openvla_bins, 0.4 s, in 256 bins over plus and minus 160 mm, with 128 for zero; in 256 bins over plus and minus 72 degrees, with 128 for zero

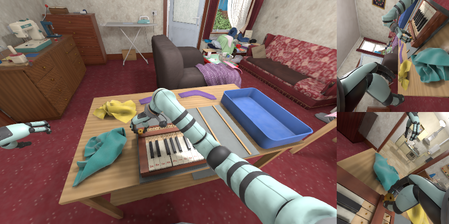R -127 88 547, -8 73 68, -100 -3 -9, 18, tips 13 24 104, 18 54 105, 3 54 105. L -407 79 375, -24 31 92, -65 66 -38, 42, tips 10 -12 104, 18 -67 105, 3 -67 105. Base. Head -12 33. Camera 547, 4 -73 -69

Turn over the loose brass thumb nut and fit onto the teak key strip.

127 134 133 128 129 129 9 128 128 128 128 128 128 128 128 128 128 128 128 128 128 128 132 128 128 128 128 128 128 128 128 128 128 128 128 128 128
